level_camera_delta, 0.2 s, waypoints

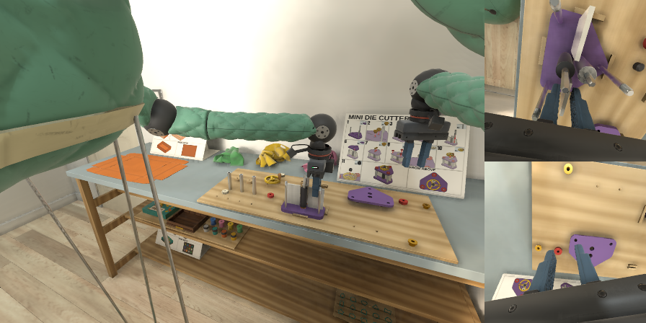R 480 267 620, 0 100 0, -99 0 12, 30. L 223 374 670, 0 100 0, 44 0 90, 17. Base. Camera 458, -2 36 93, 100 5 0

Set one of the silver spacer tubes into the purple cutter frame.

R500500500 L499468501 B500500500
